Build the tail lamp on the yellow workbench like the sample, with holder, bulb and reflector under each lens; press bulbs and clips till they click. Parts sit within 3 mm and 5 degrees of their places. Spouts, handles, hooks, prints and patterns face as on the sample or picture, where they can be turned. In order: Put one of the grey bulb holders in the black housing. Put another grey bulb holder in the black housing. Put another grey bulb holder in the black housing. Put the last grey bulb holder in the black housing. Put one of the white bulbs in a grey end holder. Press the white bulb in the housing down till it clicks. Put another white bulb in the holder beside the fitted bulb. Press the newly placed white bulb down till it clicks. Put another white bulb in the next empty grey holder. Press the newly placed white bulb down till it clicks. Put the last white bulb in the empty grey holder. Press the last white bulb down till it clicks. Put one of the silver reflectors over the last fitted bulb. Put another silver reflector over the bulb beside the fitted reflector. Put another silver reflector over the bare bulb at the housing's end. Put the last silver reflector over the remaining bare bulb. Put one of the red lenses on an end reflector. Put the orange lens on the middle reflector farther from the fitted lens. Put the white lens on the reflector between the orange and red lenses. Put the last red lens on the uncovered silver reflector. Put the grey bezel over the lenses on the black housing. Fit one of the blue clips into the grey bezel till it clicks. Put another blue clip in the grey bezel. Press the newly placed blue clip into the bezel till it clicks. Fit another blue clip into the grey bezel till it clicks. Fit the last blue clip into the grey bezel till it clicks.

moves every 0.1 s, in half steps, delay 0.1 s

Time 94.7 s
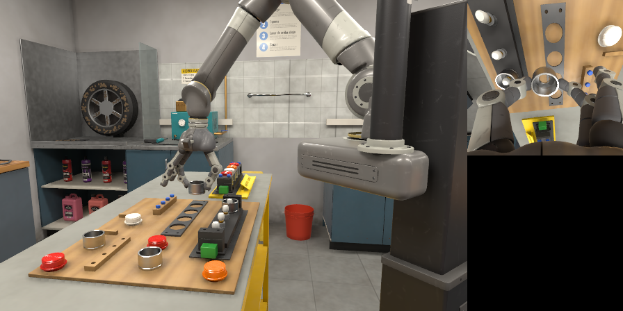C509 R473559498495600502404495527048t500463675i530598675m500534677r470605672e538415477

R580504438496486498500
R560510457499490497500
R538516471499494497500
R518516484
R507508494
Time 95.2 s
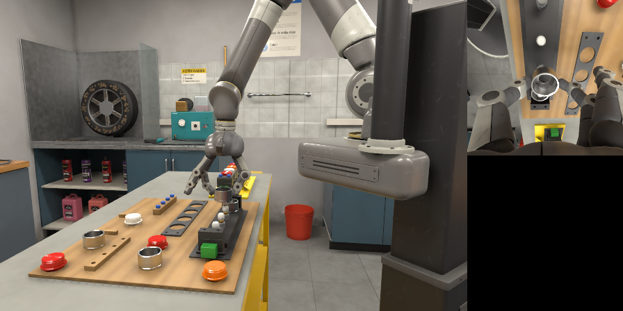C509 R492561484495600501402495517048t500463675i530598675m500534677r470605672e546408470

hold
hold
hold
hold
hold
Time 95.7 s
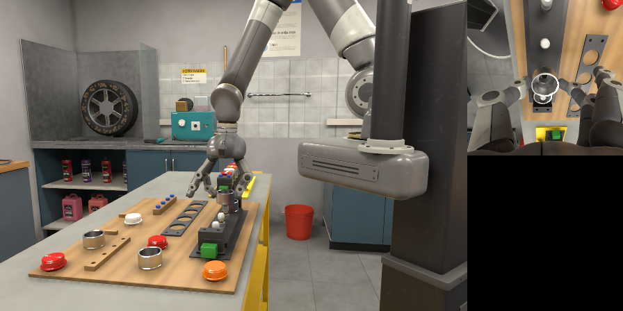C509 R493562483496600500402496517048t500463675i530598675m500534677r470605672e546409470

R502506501
R502514501
R500522500
R500528500
R500532500
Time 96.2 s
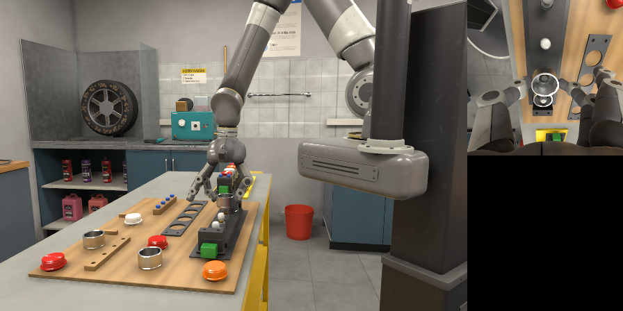C509 R493566483496600500402496517048t500463675i530598675m500534677r470605672e544410471

R500530500
R500526500
R500522500
R500518500
R500512500
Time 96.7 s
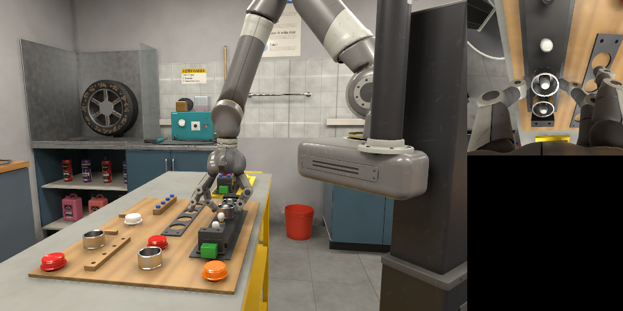C509 R493574483496600500401496517048t500463675i530598675m500534677r470605672e537415474

R500506500
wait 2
Rt500506499i500499500m500491498
R500500500t500501500i500501500m500499500
Rt500498500i500501500m500501500
Rt500497500m500502500
Rt500496500i500499500m500503500
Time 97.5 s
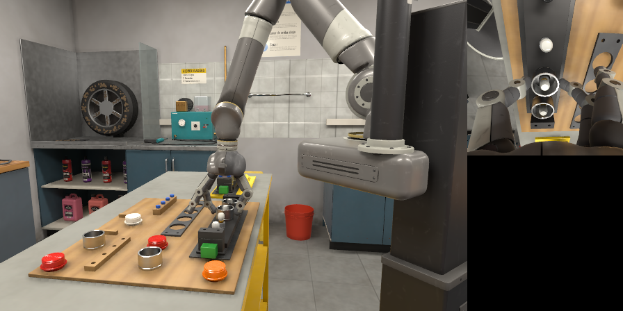C509 R493575483496600500402496517050t500462675i530599675m500536677r470605672e536416474

Rt500494500i500507496m500506500r500506496
R500496500i500513492r500510493
R502484501i500516490r500510493
R503466499i500514491r500510492
R501442498i500512491r500510492
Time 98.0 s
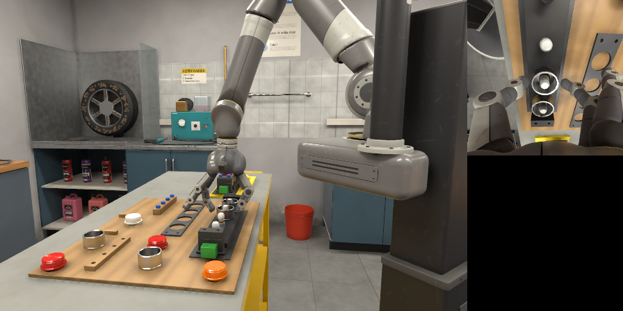C509 R493572483496600500401496517062t500456675i530612667m500541677r470614666e537415474

R498430499i500509492m500501501r500509492
R486444496500502500500i500505495
R467466489500506500500i500505496r500503497
R430486474500516500500i500503497
R399496462500524500500i500503497
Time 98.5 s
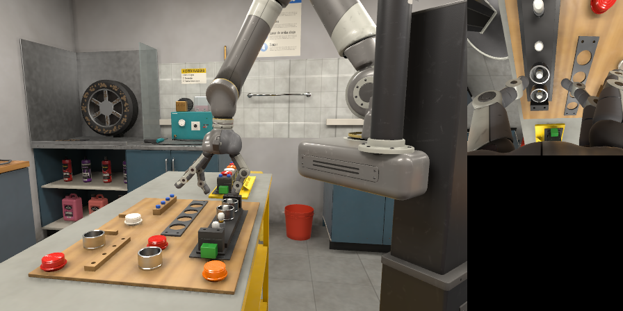C509 R488559481495600501402495521064t500456675i530620661m500543678r470624657e547408468

R384500455500526500500i500505496
R382500454500528500500i500505496
R381500453500528500500
R380500455499526502500i500504496
R380500455501526503500i500502498
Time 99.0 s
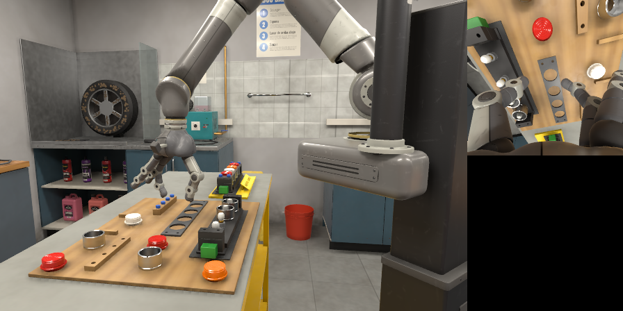C509 R456559469497600502411497545064t500456675i530623658m500543678r470624657e528417463

R382504454501528503500
R382518454501526503500
R382534456501526503500
R389550459501526503500
R403554461501522503500
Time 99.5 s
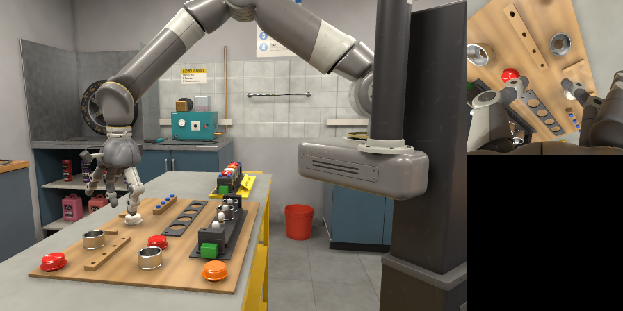C509 R423564456497600503426496567064t500456675i530625657m500543678r470624657e507434454

R429546473501516503500
R452532484501510503500
R476516495
R492504498499502502500
hold
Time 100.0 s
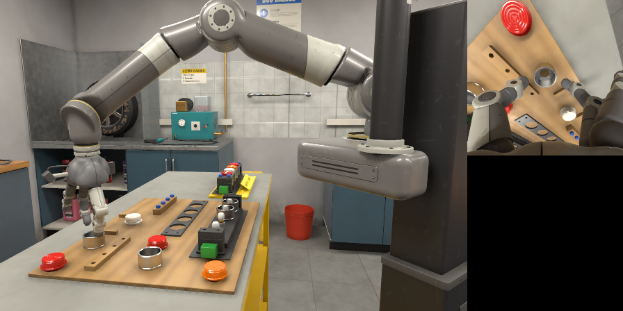C509 R408573450498600504434496575064t500456675i530625657m500543678r470624657e495453447

R502500501499500502500
hold
hold
hold
R501510503
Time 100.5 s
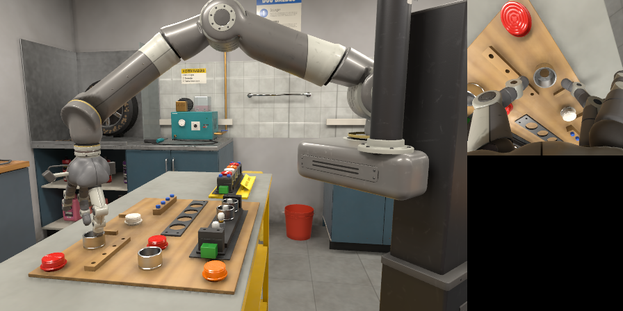C509 R408573450497600503435496576064t500456675i530625657m500543678r470624657e495453448

R500522504
R498530504
R499530502t500504501m500495500
R500522500t500505501
R500514500m500495500
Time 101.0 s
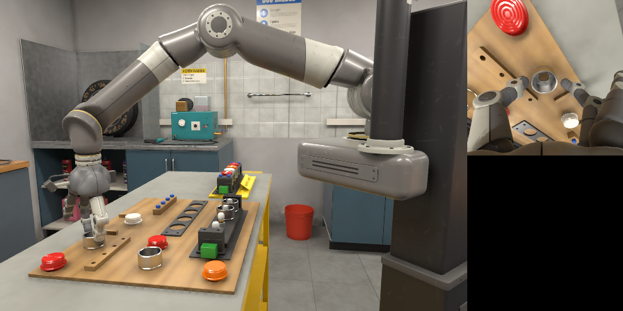C509 R408580451497600503435496575060t500457676i530625657m500541678r470624657e493457448

R500506500t500505500m500495500
Ri500499501m500494499r500499501
Ri500500499m500498500r500501500
Ri500500499
Ri500501499
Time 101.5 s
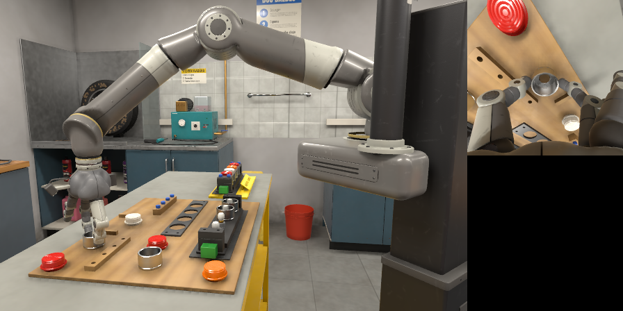C509 R408581451497600503435496576051t500461676i530624658m500536678r470624657e493458448

Rt500502500
R500492500m500498499
R502478501
R518452500500496500500t500505499i500498502m500492498r500498501
R547426500500488500500t500509498i500493506m500486497r500495505
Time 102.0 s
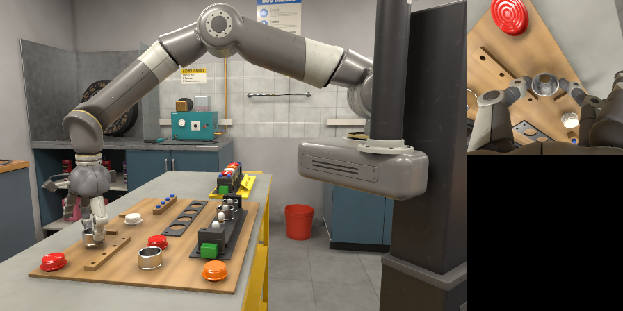C509 R408578451497600503434496575050t500462676i530625656m500536678r470625657e494456448

R576418498500480500500t500513497i500493506m500481495r500493506e561394520
R605428498500476500500i500492506r500492506e574390521
R618450498499472497500t500513497i500492506r500492506
R625476497499468497500i500492506m500482496r500492506
R627492497501468498500i500492505r500492505
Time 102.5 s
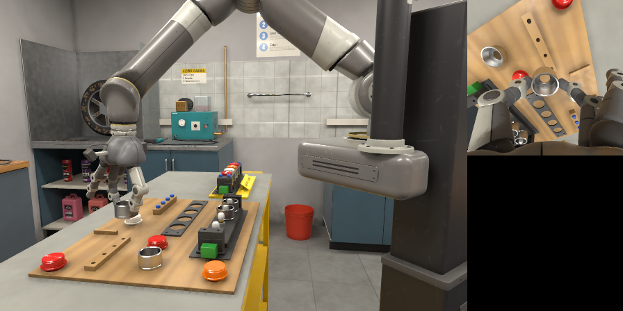C509 R430561450495600503421495562047t500463676i530616664m500534678r470615665e511430452

R627498497499468497500i500492505r500492505
R627500497499468497500i500492505r500492505
R627502497499470497500i500492505r500492505
R623502498501470498500i500492505r500492505
R611502499501472498500i500493504r500494503
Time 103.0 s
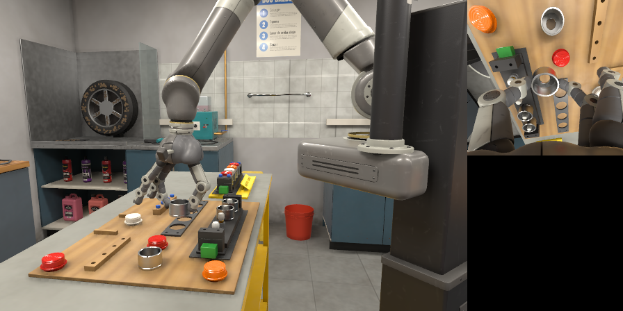C509 R465560449494600501406494535047t500463676i530604672m500534678r470604672e530413454

R592506497499478497500
R564516499499486497500
R538518500499492497500r500498501
R516510499499496497500
R504504500501498498500
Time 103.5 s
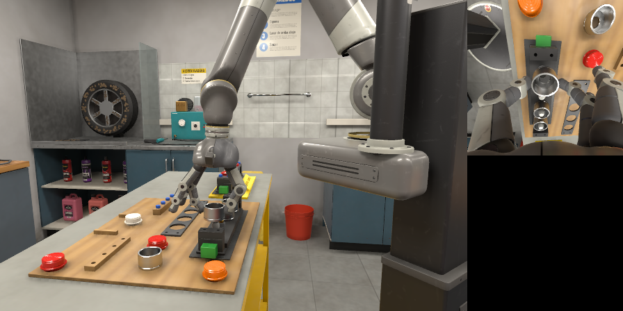C509 R488563449495600500401495516047t500463676i530597676m500534678r470597676e540407454

hold
hold
hold
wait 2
R501504498
R501512498
